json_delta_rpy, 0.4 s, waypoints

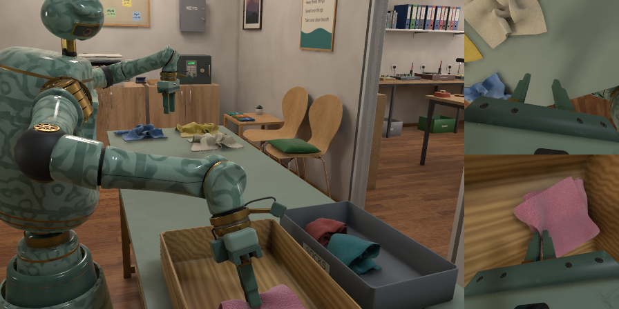R 389 -702 39, 18 -38 -91, -9 -93 37, 6. L 456 403 171, 0 0 -100, -58 -82 0, 44. Base. Camera 148 -1268 469, 32 91 -28, 95 -32 2

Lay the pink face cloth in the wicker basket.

{"right": {"position": {"x": -0.2, "y": 0.5, "z": -3.4}, "rotation": {"roll": 1.1, "pitch": 0.2, "yaw": 0.0}, "grip": 0.05}, "left": {"position": {"x": 0.2, "y": -0.1, "z": -0.1}, "grip": 0.41}, "base": {"forward": 0.0, "left": -0.2, "turn_left": 0.0}}
